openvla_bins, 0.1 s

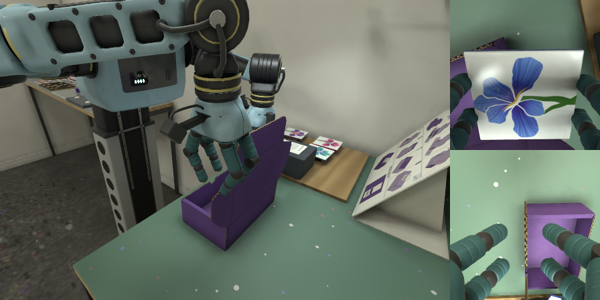R -6 40 366, 2 84 54, -77 -33 54, 30, tips 19 -23 131, 19 23 131, -19 23 131, -19 -23 131. L 90 2 634, -3 88 47, 87 -20 44, 89, tips 19 52 131, 19 -54 131, -19 -53 132, -19 53 132. Base. Camera 416, 3 -89 -45

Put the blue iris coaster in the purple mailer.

128 128 128 128 128 128 68 128 128 128 128 128 128 128 128 128 128 128 128 117 137 114 129 113 121 170 128 128 128 128 128 128 128 128 128 128 128 128 128 128 128
